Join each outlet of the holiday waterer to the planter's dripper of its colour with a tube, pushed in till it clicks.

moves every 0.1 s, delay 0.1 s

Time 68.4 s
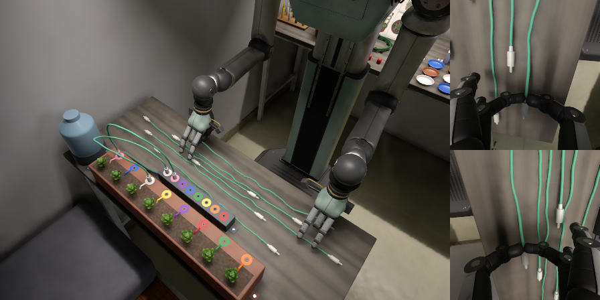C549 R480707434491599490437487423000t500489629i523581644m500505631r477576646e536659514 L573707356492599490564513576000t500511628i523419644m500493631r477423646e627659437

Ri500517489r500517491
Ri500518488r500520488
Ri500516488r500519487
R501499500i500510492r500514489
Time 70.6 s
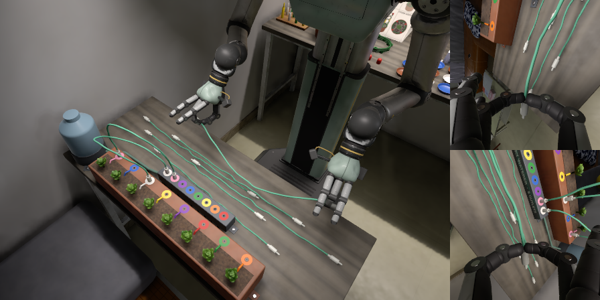C549 R481677428461581456428443460000t500489629i523604628m500505631r477603628e514652539 L569678354466575444527565571000t500510628i523422645m500493631r477422645e654655444

R503479491483505502500 L498478499490491514500t500495498i500494497m500511493r500494497
R502478490482506502500e473488503 L498477499490491514500t500497499i500493496m500507496r500493496
R502480490482506502500 L498478500490491514500i500492496r500491495
R502481491482505502500 L498480499492491515500i500492495r500492495
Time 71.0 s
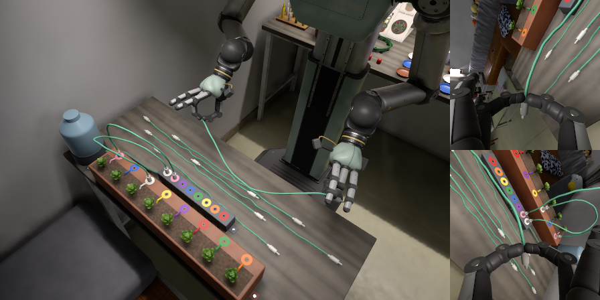C549 R482666422454564438427433486000t500489629i523604628m500505631r477603628e504647542 L568666353460555427499579561001t500511629i523416642m500493632r477416642e658653449

R503484491483505500500 L497483499495493516500i500493496r500493496
R504487490482505498500 L496487499498495517500i500495497r500495497
R504491489482505497500 L495491499501496518500
R504493489483505496500 L494493498503497518500i500498499r500498499
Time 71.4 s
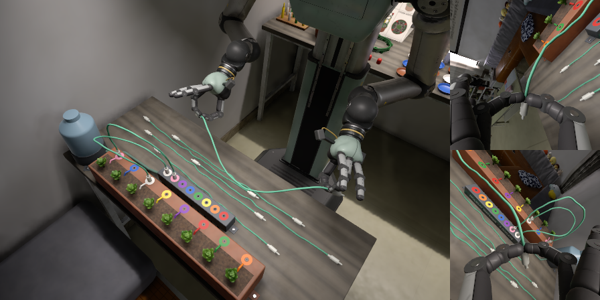C549 R483659417449546428426433509000t500489629i523604628m500505631r477603628e509648544 L566659352456541420474579555001t500511629i523408637m500493632r477408637e659653452

R505493490482504496500 L494494498504497519500
R505493490482504496500 L495494499504497519500e509497495
R504493490482505496500 L495493499503497519500r500498499e507498496
R503494488482505495500 L493494498503498519500e503499498
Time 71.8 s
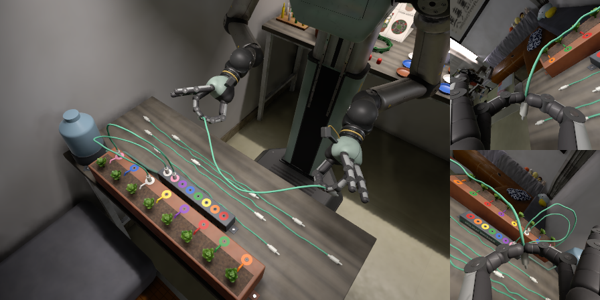C549 R484656412446530421423443531000t500489629i523604628m500505631r477603628e514650543 L563656351450532420450565557001t500511629i523406636m500493632r477406636e662652450

R502495485483504495500 L491496497504499519500r500497497e500501498
R498497476484503494500 L487499494506500519500e496502493
R493501468484502492500 L482502491507501518500e493504488
R489504460485501491500 L478505488508502517500e490505483
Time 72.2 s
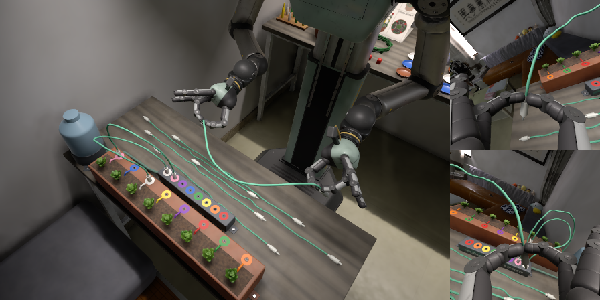C549 R484655403443515419421461548000t500489629i523604628m500505631r477603628e517654535 L558655349444523421433544560001t500511629i523406636m500493632r477406637e661653447

R487505456486500491500 L475507487508503517500e488506481
R489506454488500491500 L475508487508503515500
R494508454490499492500 L477508489508503513500
R502511452492497493500e501502457 L479508493507503510500
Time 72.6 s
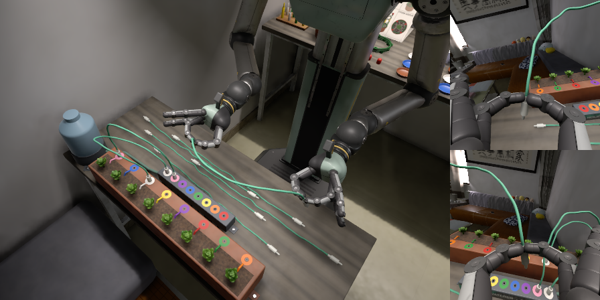C549 R479657384444506417418482554000t500489629i523604628m500505631r477603628e519657517 L547659343436518425428520566001t500511629i523406636m500493632r477407637e654655440

R508514451494495493500 L480509496506502508500
R512515451496495494500 L481510497505502506500
R513517451498495494500 L482512498505502504500
R513521455499495495500 L484515498505502503500
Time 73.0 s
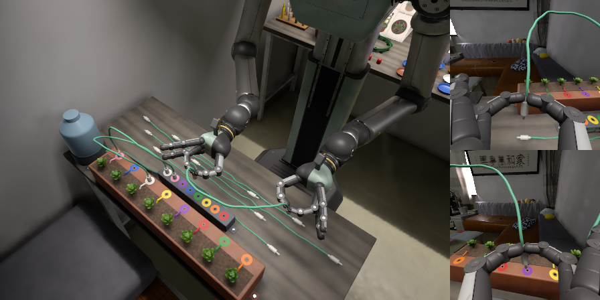C549 R483664362450504414413495550000t500489629i523604628m500505631r477603628e521656498 L538663340432517429429506570001t500511629i523406636m500493632r477407637e648657437

R512524460498496497500 L485521498504502503500
R510526472499498498500 L489525499
R507525483 L493524500
R503518493 L497516502500500500500
